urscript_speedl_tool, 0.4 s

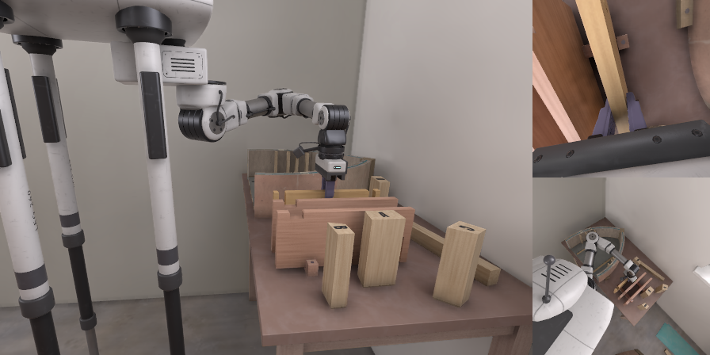R 172 266 733, 0 100 0, -11 0 99, 18. Base. Camera 386, 1 27 96, 100 -2 0

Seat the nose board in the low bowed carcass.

speedl(in_tool([0.000, 0.000, -0.050, 0.00, 0.00, 0.00]), a=5)
rq_move(255)
set_base([0.000, 0.000, 0.000])
